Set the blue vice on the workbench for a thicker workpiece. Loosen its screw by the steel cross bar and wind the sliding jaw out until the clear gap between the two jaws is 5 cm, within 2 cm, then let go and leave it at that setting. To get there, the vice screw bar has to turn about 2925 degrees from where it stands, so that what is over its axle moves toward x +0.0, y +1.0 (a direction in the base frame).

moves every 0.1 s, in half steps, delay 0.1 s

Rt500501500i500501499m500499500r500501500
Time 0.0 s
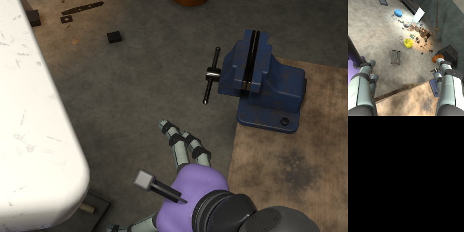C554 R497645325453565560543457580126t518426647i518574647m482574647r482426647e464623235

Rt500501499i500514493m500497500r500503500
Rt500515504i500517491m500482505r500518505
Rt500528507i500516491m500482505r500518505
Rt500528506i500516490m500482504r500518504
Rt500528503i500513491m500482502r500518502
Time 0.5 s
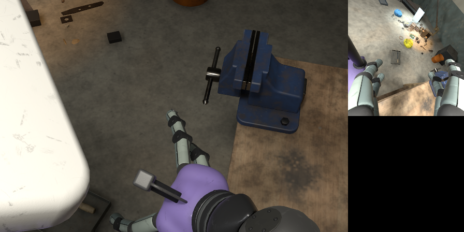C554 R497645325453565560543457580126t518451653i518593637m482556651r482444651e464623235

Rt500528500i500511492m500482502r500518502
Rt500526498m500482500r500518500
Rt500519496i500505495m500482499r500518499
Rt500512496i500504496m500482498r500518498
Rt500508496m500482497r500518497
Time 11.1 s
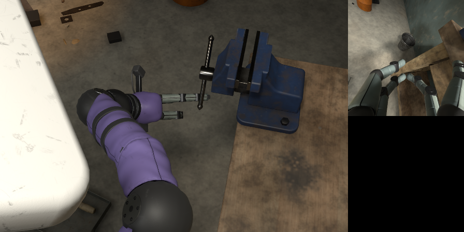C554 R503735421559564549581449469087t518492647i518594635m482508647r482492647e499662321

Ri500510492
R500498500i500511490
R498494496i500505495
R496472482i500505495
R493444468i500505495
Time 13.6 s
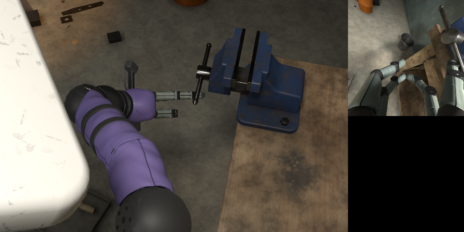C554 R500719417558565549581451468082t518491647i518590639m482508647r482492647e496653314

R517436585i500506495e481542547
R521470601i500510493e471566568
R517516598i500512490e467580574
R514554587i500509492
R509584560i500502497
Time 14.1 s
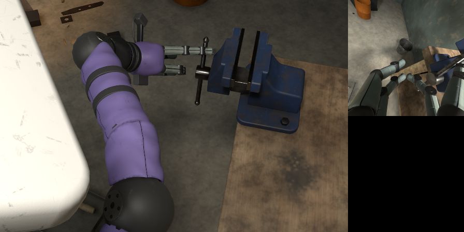C554 R505712438559564548581451466100t518491647i518607625m482508647r482492647e489669329

R502602530i500499501
R496608491i500496504
R487604455e539496483
R480574423i500494507e546468466
R477540404i500495505e540446454
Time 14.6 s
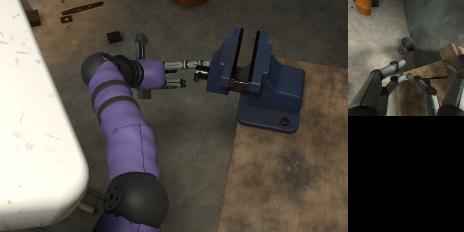C554 R504734438560564549580448470102t518492646i518609622m482508647r482492647e493672329

R479496403t500501500i500498502
R481456411
R487424437i500504496
R495404467i500507493
R504398507i500511491
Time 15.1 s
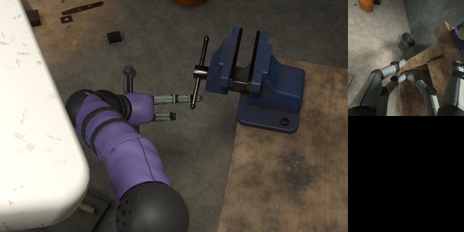C554 R498726417558564550581450469085t518492647i518594636m482508647r482492647e496654315

R510404544i500514488e487502509
R517428576
R520462595i500511490
R517506598i500506495
R516542592i500505495
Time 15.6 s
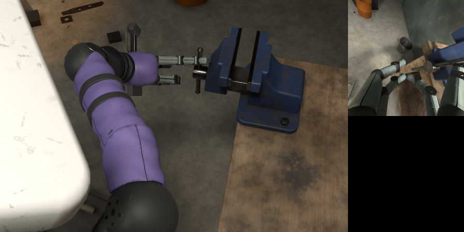C554 R502709433559564549581451467097t518493647i518605626m482508647r482492647e490664325

R511574568t500499500i500499500
R503596538i500496504
R496608500e521534510
R486606467i500492507e539508492
R482580446i500489510
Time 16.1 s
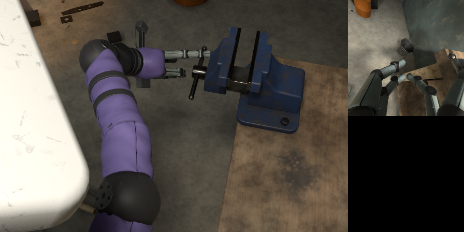C554 R504729443560564549580449469100t518492646i518608624m482508647r482492647e490676332

R483550444i500486512
R495522462i500491508
R499508485i500497503
Ri500505496
R499500498i500513488
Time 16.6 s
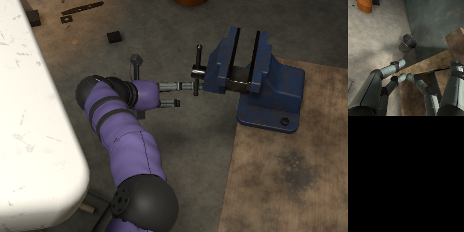C554 R501738433559564549581450468088t518491647i518595635m482508647r482492647e493672329

Rt500501500i500514487
hold
hold
Ri500507493
hold
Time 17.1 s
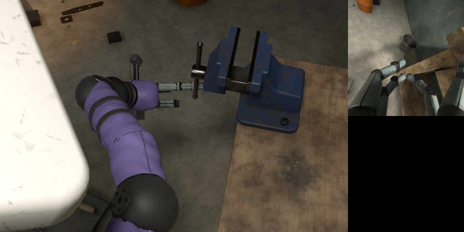C554 R501738433559564549581450469098t518492647i518606626m482508647r482492647e493672329

Ri500503497
Ri500499501
hold
R497498490
R491496464i500499501
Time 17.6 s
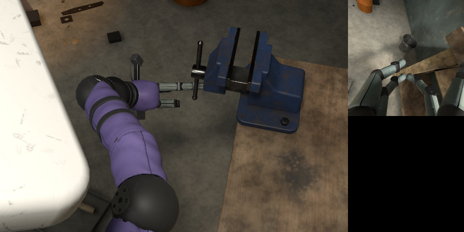C554 R501738433559564549581450468098t518492647i518607625m482508647r482492647e494672329

R484486436i500499500
R483460424
R485432429i500503497
R491408455i500510491e500442451
R501396488i500511491e495462467
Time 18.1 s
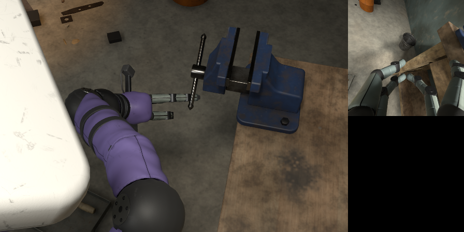C554 R497728418558565550581450470084t518492647i518593636m482508647r482492647e496656317

R510400529e487486495
R517414561e480514523
R521446588e476544550
R519482598i500508493e468568567
R517526594i500504496
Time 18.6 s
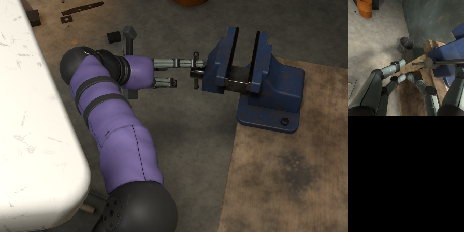C554 R500709431559565549581451467096t518492647i518604627m482508647r482492647e490662324

R512562579i500504496
R505590551i500501499
R500604518i500498503
R489604478i500493507e530512497
R483590444i500490510e542484477
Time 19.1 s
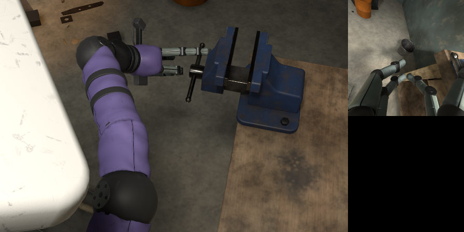C554 R503727444560563549580449468102t518492647i518611621m482508647r482492647e488676333

R478562415i500486513e541456462
R476526402i500491508e534438452
R479480403i500500499
R483444417
R489416445i500510492
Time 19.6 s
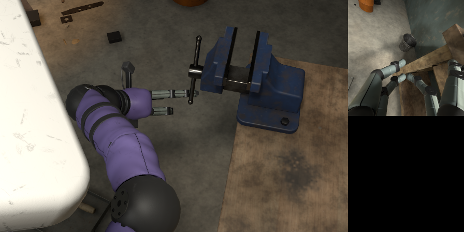C554 R497734422559564550581450470081t518492647i518589639m482508647r482492647e495660321

R497400477i500515489
R506396517i500515489
R517406552e487508513
R523432582e484540544
R525468597i500515489
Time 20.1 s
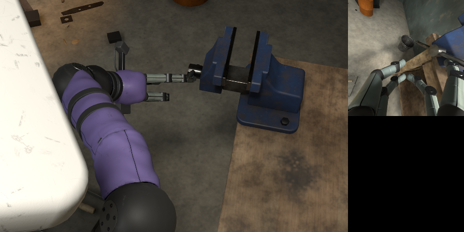C554 R497711424559565549581452467086t518492647i518594636m482508647r482492647e492657320

R516516597i500509492
R515552584i500506495
R509582560i500502498
R503600528i500500501
R492606488i500493507e526524503
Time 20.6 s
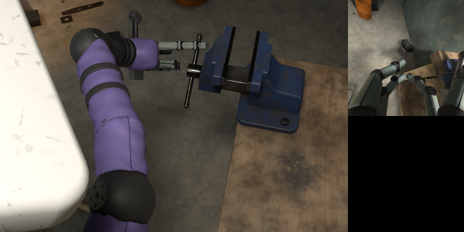C554 R502720445560564549580450467103t518492647i518611620m482508647r482492647e484675334

R484598454i500488512
R478574424i500486513
R477536404i500486513
R480494401i500489509
R481456411i500501499
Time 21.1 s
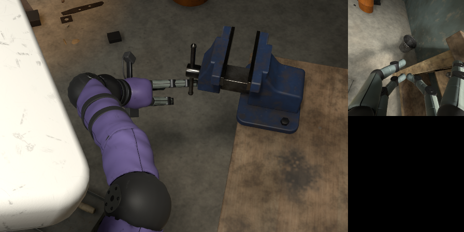C554 R497737428559564549581449470085t518492647i518593637m482508647r482492647e493665325

R486424436e509434446
R495404467i500507495
R504398507i500513492
R512404543i500516490
R519424575i500516491
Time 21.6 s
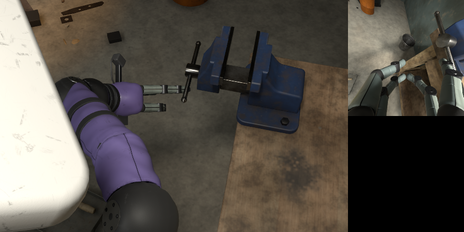C554 R494717419558566549582452468069t518492647i518577646m482508647r482492647e492654317

R524446598
R531484612i500512493
R529542599i500506496
R511576568i500506495e482584554
R505594542i500506495e497568535
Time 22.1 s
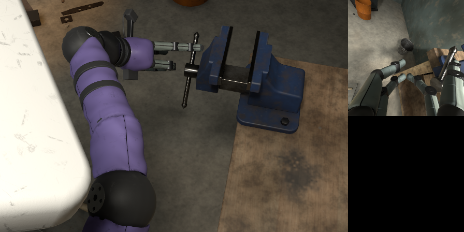C554 R500714442560564548580451466090t518492647i518598633m482508647r482492647e483673333

R498592514i500505495e512540514
R496574497i500505495
R499540494
R501516497
Ri500500499
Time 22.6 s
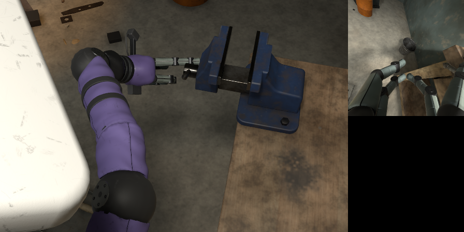C554 R500731444560564549580450468100t518492647i518608624m482508647r482492647e485678335

Ri500499501
R496500500t500485500i500440526m500514500r500486500
R481496498t500479500i500404514m500520500r500480500
R463492494t500477500i500405504m500524500r500476500
R444486485t500480500i500456495m500522500r500478500
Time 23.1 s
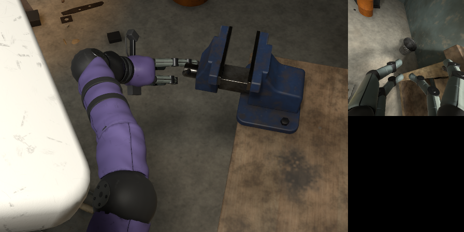C554 R497730444559564549581450469048t518476647i518541648m482521647r482479647e484677335

R433474477t500482500i500514502m500520500r500480500
R428466471t500482500i500536507m500519500r500481500
R430458467t500482500i500537504m500519500r500481500
R439454463t500482499i500529500m500519499r500481499
R447458466t500485500i500523499m500519499r500481499e488468484
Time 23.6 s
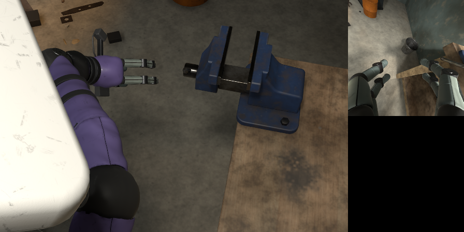C554 R479722437559564549581450468086t518447647i518549648m482552648r482448648e477667331

R462466472t500483500i500520499m500519499r500482499e494478487
R478478482t500486500i500514500r500486500
R491490491t500492500m500507500
Ri500502500r500498500
R500500500
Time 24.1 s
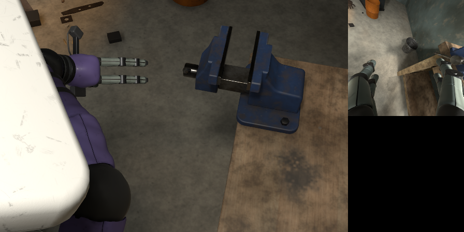C554 R472715431559564549581450468126t518426647i518574647m482574646r482425647e476663329

hold
hold
hold
hold
hold
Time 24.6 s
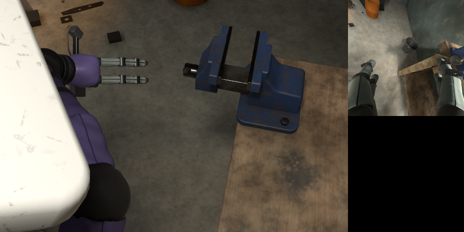C554 R472715431559564549581450468126t518426647i518574647m482574647r482426647e476664329

hold
hold
hold
hold
hold
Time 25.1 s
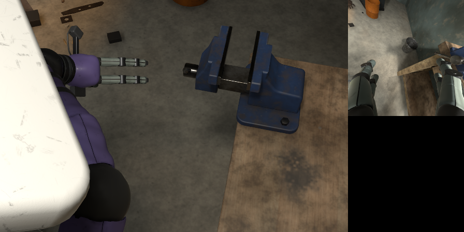C554 R472715431559564549581450468126t518426647i518574647m482574647r482426647e476664329

done
